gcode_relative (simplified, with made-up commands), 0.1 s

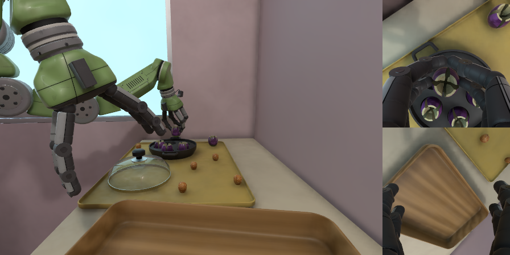R 425 -123 177, 35 13 -93, 80 47 37, 126, tips 18 -74 147, 18 74 147, -18 74 147, -18 -74 147. L 602 422 104, 28 25 -93, 68 -73 1, 0, tips 18 8 143, 18 -6 143, -18 -27 147, -18 26 147. Base. Camera 476 -438 272, 21 96 -20, 98 -21 -2

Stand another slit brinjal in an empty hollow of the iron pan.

T2 G91 G1 X-6.4 Y3.5 Z-4.5 A0.0 B0.0 C0.5 S0.0
